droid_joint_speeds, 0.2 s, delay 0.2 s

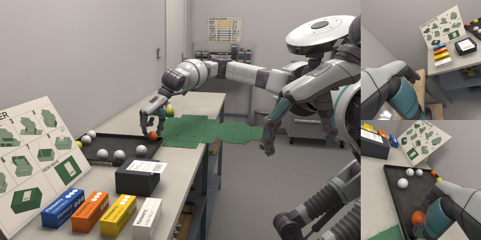R joints 139 64 -102 115 73 -56 37, 749 -254 55, 1 0 -100, 94 33 0, 20, tips 21 29 153, 22 85 155, 9 54 88. L joints 35 80 46 121 87 -100 24, 518 521 278, 0 0 -100, -100 0 0, 119, tips 21 14 152, 30 -130 154, 6 -130 154. Torso joints 289. Base. Camera 862 1070 494, -17 -95 -28, -98 18 1

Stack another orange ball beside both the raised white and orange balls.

[0.12, 0.37, 0.00, -0.03, 0.28, -0.04, -0.50, 0.95, 0.000, 0.000, 0.000, 0.000, 0.000, 0.000, 0.000, 0.000, -0.010, 0.00, -0.01, 0.00, 0.00, -0.01, 0.00, -0.01, 0.00, 0.000, 0.000, 0.000, 0.000, 0.000, 0.000, 0.000, 0.000, 0.000, 0.002, 0.000, 0.000, 0.00]
